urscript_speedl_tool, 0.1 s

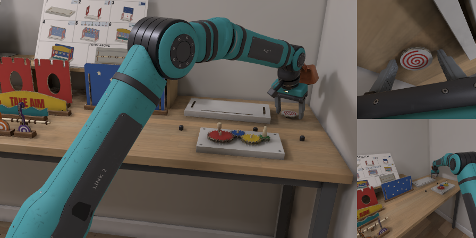R 410 410 1155, 23 94 27, -76 0 65, 74. Camera 1210, 1 36 93, 100 -2 0

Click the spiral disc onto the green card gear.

speedl(in_tool([0.001, 0.004, 0.002, -0.02, 0.01, -0.04]), a=5)
rq_move(153)
